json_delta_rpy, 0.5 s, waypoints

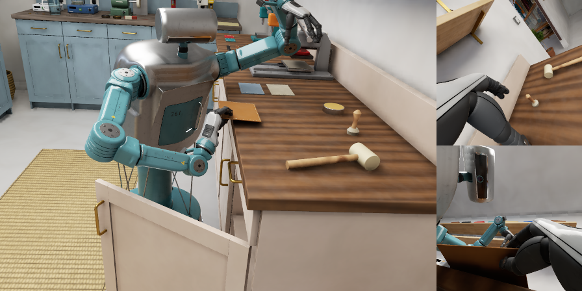R 449 -38 505, -13 99 1, 0 -1 100, 0, tips 14 40 124, 21 53 125, 4 53 125. L 539 220 745, 26 0 -97, -97 0 -26, 96, tips 15 12 123, 21 -106 124, 4 -106 125. Camera 1200 -938 965, -59 68 -44, 73 68 6

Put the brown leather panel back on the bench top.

{"right": {"position": {"x": 0.4, "y": 0.2, "z": -22.8}, "rotation": {"roll": -0.4, "pitch": -0.2, "yaw": -0.1}, "thumb": {"thumb_x": 3.0, "thumb_y": 31.7, "thumb_z": -15.9}, "index": {"index_x": -2.2, "index_y": -20.4, "index_z": -10.5}, "middle": {"middle_x": 1.3, "middle_y": -14.2, "middle_z": -8.2}}, "left": {"position": {"x": -0.1, "y": -0.1, "z": -0.1}}}
